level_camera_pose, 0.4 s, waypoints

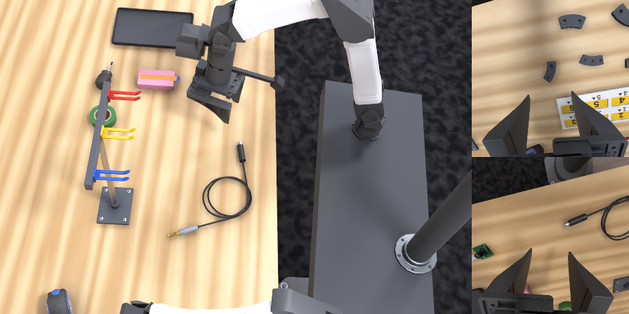R 72 1049 774, -5 100 -5, -34 -7 -94, 66. L -23 1049 197, 5 100 2, -13 2 -99, 75. Camera 1127, 7 85 52, 100 -8 0
R518762443495600495466493406066 L494762299505600502487502401075

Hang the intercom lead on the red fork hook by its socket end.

R522763438486599492437485423061
